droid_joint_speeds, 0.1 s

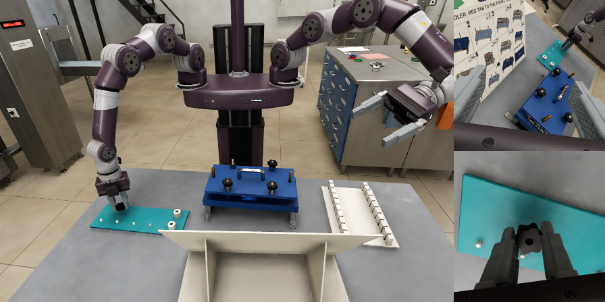R joints 29 58 33 65 0 23 -52, 446 -401 44, 1 -1 -100, -38 92 -1, 28. L joints 41 51 8 68 -123 -93 -115, 513 328 373, 27 -88 -40, -87 -40 29, 94. Torso joints 849. Base. Camera 1075 39 651, -85 -8 -52, -7 100 -4

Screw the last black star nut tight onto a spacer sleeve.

[0.01, -0.10, -0.01, 0.05, 0.00, 0.06, -0.01, 1.00, 0.00, 0.00, 0.00, 0.00, 0.00, 0.00, 0.01, 0.01, 0.000, 0.000, 0.000, 0.00]
